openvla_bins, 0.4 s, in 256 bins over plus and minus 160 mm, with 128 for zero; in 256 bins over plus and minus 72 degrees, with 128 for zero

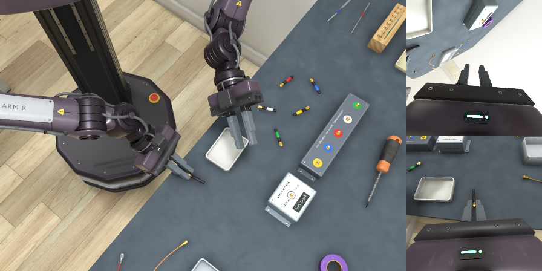R -42 89 886, 66 58 48, -47 81 -35, 7. L 92 13 783, 24 96 -13, 77 -27 -58, 22. Camera 869, 0 -40 -92

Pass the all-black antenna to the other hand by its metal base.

144 141 110 128 128 128 0 128 128 128 128 128 128 51
